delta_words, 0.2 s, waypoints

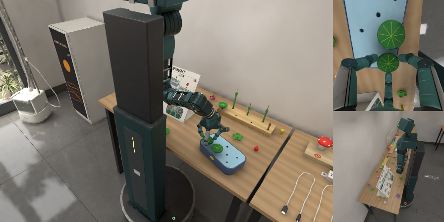R 213 755 769, 2 100 -1, -99 2 -17, 54, tips 0 -36 152, 30 17 152, -30 17 152. Base. Camera 845, 1 61 80, 100 -1 0

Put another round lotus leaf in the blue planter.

R up 13 away 1 open 18t500489500i510506500m490506500 B500500500
